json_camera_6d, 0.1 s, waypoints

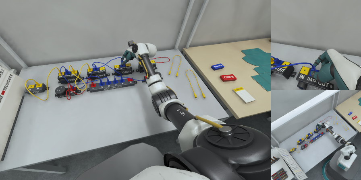R -85 -194 807, -63 56 53, -21 -79 58, 3, tips 14 34 124, 18 59 126, 7 45 63, -10 43 56, -22 42 51. Base. Head -29 50. Camera 1403, 3 -60 -80
{"arm": {"position": [-0.085, -0.194, 0.807], "rotation": [-0.744, -0.254, -0.618, -0.209, -0.789, 0.577], "gripper": 0.003, "thumb": [0.014, 0.034, 0.124], "index": [0.018, 0.059, 0.126], "middle": [0.007, 0.045, 0.063], "ring": [-0.010, 0.043, 0.056], "little": [-0.022, 0.042, 0.051]}, "base": [0.000, 0.000, 0.000], "head": [-0.499, 0.867]}

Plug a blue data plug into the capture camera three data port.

{"arm": {"position": [-0.084, -0.192, 0.810], "rotation": [-0.744, -0.257, -0.617, -0.209, -0.788, 0.579], "gripper": 0.000, "thumb": [0.018, 0.048, 0.119], "index": [0.018, 0.045, 0.120], "middle": [0.007, 0.046, 0.062], "ring": [-0.010, 0.043, 0.056], "little": [-0.022, 0.042, 0.051]}, "base": [0.000, -0.001, 0.000], "head": [-0.504, 0.866]}
